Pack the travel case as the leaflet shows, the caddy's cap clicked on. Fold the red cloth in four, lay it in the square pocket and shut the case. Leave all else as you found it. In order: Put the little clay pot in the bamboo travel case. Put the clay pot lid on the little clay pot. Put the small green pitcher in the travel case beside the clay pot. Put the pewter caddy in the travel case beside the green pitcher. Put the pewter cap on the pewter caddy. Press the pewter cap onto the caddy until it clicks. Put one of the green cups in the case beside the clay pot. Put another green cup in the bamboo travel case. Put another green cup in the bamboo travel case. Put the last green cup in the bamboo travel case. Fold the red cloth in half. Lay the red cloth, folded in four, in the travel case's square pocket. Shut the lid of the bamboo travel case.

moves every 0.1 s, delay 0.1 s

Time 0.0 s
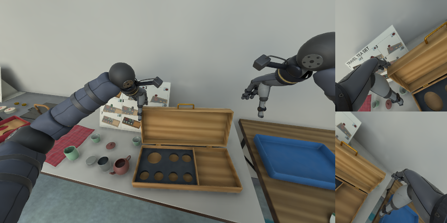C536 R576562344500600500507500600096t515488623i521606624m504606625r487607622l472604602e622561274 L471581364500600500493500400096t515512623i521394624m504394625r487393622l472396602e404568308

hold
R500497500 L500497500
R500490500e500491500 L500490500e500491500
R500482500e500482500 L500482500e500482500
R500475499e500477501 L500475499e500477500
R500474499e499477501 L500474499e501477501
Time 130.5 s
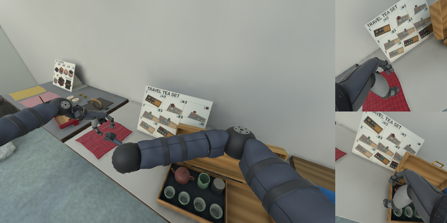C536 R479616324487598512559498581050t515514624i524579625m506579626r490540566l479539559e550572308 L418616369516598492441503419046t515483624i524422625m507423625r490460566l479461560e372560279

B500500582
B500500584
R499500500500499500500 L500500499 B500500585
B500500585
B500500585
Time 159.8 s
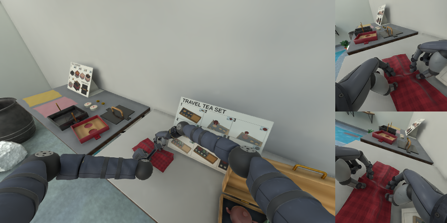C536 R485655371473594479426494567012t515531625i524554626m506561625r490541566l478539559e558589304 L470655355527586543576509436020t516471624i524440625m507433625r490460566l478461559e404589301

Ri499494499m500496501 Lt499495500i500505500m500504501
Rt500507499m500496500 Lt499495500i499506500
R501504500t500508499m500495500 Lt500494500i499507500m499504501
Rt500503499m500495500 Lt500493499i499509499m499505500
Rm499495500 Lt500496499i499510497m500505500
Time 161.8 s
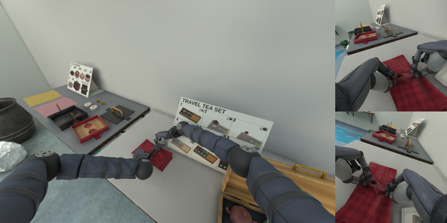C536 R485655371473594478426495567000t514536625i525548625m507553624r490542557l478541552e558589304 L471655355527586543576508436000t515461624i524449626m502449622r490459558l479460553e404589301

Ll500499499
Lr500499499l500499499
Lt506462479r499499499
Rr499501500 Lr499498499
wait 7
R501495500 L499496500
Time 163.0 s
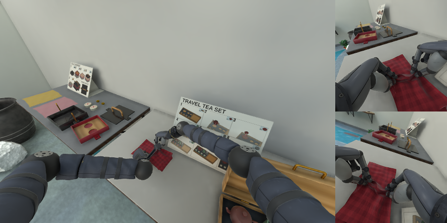C536 R485655371473594478426495567000t514537625i525548625m507553624r489543556l478542551e558589304 L471655355528586543576508435000t514461623i525450626m502449621r490457556l478458551e404589301

R501486500 L499487500
R500477501e512484505 L499477500
R501471500e513480506 L499470499e494484503
R501461500e514476506 L499462499m503511494e494480504
R501454500500501500500e516473506 L500455500e492478503
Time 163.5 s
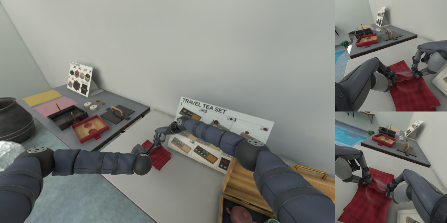C536 R485645370474594478426495567000t514537625i525549625m507553624r489543556l478542551e563583305 L471644354527586543576508436000t513459623i525451625m502449622r490457556l478458551e402585302

R503450498500504500500e522467505 L500451500500504500500e489475501
R507449494500507500500e528463502 L501450499500508500500m500513493e485472499
R514451488500510500500e535459498 L506451494500511500500e487474498
R520455482500512500500e539457493 L512456489500512500500e492478499
R527462475499512500500e542458486 L520463484500512500500t506463479e498483502
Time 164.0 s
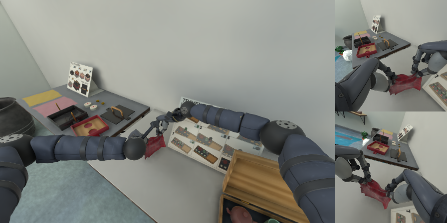C536 R489619367471594482434494575000t514537625i525549625m507553624r489543556l478542551e576565306 L473619352532586539568508427000t514459623i526451625m508447623r490457556l478458551e396572302

R532469471499512500500e543461482 L525469480500512500500e504487505
R535475469499512500500e543465477 L528474477500512500500e509488508
R535477468500512500500 L529477477500512500500e512489509
R534479468500511500500 L528479477500512500500e513489509
R531480471499510500500 L526481479500511500500
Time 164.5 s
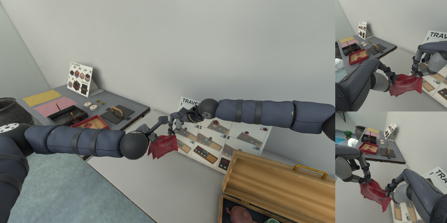C536 R505604352467594489453494588000t514537625i525549625m507553624r489543556l478542551e598545296 L486604341540586531550508414000t514459623i526451625m508447623r490457556l478458551e399565305

R525485477499508500500 L521485483500508500500
R518489483499506500500 L515489488500506500500
R510494491 L507494495
R503498497500501499500 L502498499
hold
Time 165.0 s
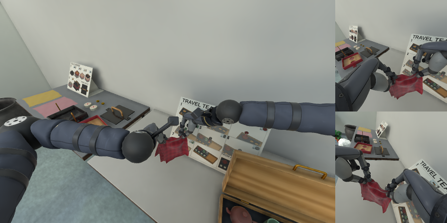C536 R515598342466594492463494593000t514537625i525549625m507553624r489543556l478542551e610540285 L494598334543586527540508409000t514459623i526451625m508447623r490457556l478458551e404561308

hold
hold
hold
hold
hold
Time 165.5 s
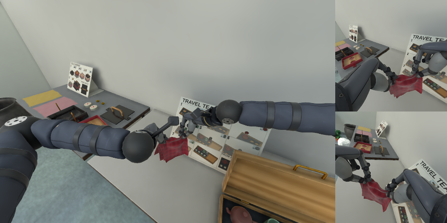C536 R515598342466594492463494593000t514537625i525549625m507553624r489543556l478542551e610540285 L495598334543586527540508409000t514459623i526451625m508447623r490457556l478458551e404561308

hold
hold
hold
hold
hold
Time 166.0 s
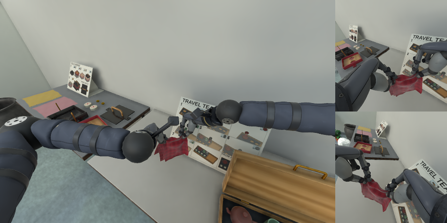C536 R515598342466594492463494593000t514537625i525549625m507553624r489543556l478542551e610540285 L495598334543586527540508409000t514459623i526451625m508447623r490457556l478458551e404561308

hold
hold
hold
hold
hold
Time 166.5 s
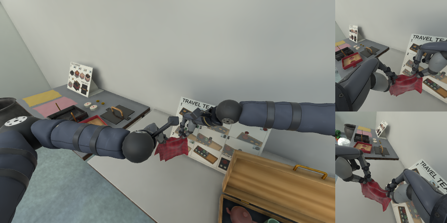C536 R515598342466594492463494593000t514537625i525549625m507553624r489543556l478542551e610540285 L495598334543586527540508409000t514459623i526451625m508447623r490457556l478458551e404561308

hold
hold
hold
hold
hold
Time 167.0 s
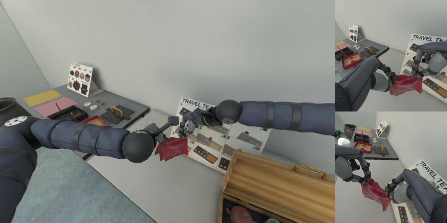C536 R515598342466594492463494593000t514537625i525549625m507553624r489543556l478542551e610540285 L495598334543586527540508409000t514459623i526451625m508447623r490457556l478458551e404561308

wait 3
B499500500
B492500500
B480500500
B466500500
B454500500
B444500500
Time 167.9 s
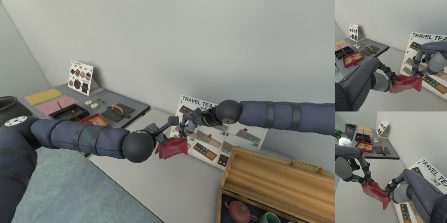C536 R515598342466594492463495593000t514537625i525549625m507553624r489543556l478542551e610540283 L494598334543586526540508409000t514459623i526451625m508447623r490457556l478458551e404561307

B439500500
B437500500
B437500500
B441500501
B449500501
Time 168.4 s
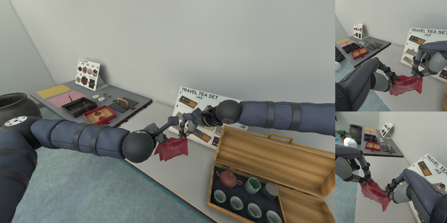C536 R515598342466594492463494593000t514537625i525549625m507553624r489543556l478542551e610540285 L494598334543586527540508409000t514459623i526451625m508447623r490457556l478458551e404561308

R500500501 B459500500
L500501503499501500500 B471500500
L500502503 B485500500
B496500497
B501500487
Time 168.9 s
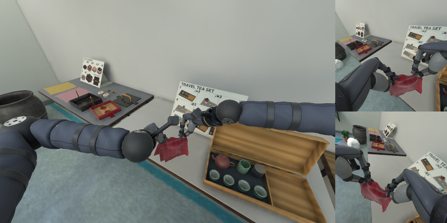C536 R515598343466594493463494593000t514537625i525549625m507553624r489543556l478542551e610540286 L495598334543586527540508409000t514459623i526451625m508447623r490457556l478458551e404561309

B501500474
B500500461
R503498497 L503498498 B500500451
R503499498 B500500441
L501500500 B500500433
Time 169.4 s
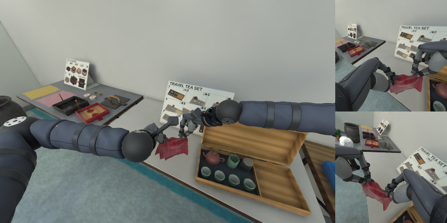C536 R515598342467594492463494593000t514537625i525548625m507553624r489543556l478542551e610540285 L495598334544586526540508409000t514459623i526451625m508447623r490457556l478458551e404561308

B500500427
B500500423
R501499499 B500500421
Lm496515492 B500500422
B500500425
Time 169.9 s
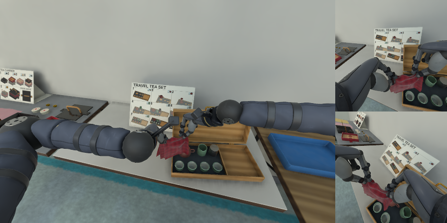C536 R515598342466594492463495593000t514537625i525548625m507553625r489543556l478542551e610540285 L495598334543586526540508409000t514459623i526451625m509447623r490457556l478458551e404561308

B500500429
B500500436
B500500445
B500500455
R499500500 B500500466
